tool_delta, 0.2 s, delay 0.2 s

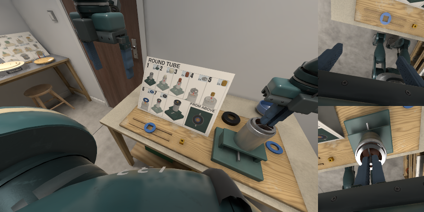R 325 250 196, 0 100 0, 90 0 -44, 7. L -132 134 291, 0 100 0, 89 0 -45, 110. Base. Camera 1284, 0 69 72, 100 0 0

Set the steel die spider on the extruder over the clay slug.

R500500513500500499514 L500500500 B500500500
